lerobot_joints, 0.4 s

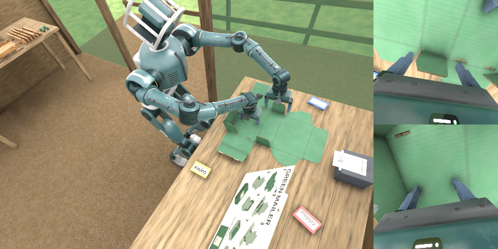R joints 95 11 -110 70 108 -65 -35, 531 3 816, 0 19 -98, 100 -2 0, 80. L joints 94 10 -110 44 104 -74 -59, 640 125 838, 11 1 -99, -99 2 -11, 104. Torso joints 305. Base. Camera 707 -668 1744, -41 43 -80, 84 51 -16
{"right_j1.pos": 94.5, "right_j2.pos": 10.8, "right_j3.pos": -109.7, "right_j4.pos": 69.8, "right_j5.pos": 107.8, "right_j6.pos": -64.7, "right_j7.pos": -34.8, "right_grip.pos": 73, "left_j1.pos": 93.7, "left_j2.pos": 9.7, "left_j3.pos": -110.4, "left_j4.pos": 43.6, "left_j5.pos": 103.6, "left_j6.pos": -74.4, "left_j7.pos": -58.6, "left_grip.pos": 95, "t1.pos": 305.3, "forward.pos": 0.0, "left.pos": 0.0, "turn_left.pos": 0.0}

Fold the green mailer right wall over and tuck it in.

{"right_j1.pos": 93.0, "right_j2.pos": 10.3, "right_j3.pos": -110.4, "right_j4.pos": 68.4, "right_j5.pos": 107.4, "right_j6.pos": -64.0, "right_j7.pos": -35.8, "right_grip.pos": 73, "left_j1.pos": 96.8, "left_j2.pos": 13.4, "left_j3.pos": -113.4, "left_j4.pos": 53.4, "left_j5.pos": 104.6, "left_j6.pos": -72.8, "left_j7.pos": -53.6, "left_grip.pos": 95, "t1.pos": 303.4, "forward.pos": 0.2, "left.pos": 0.0, "turn_left.pos": 0.0}
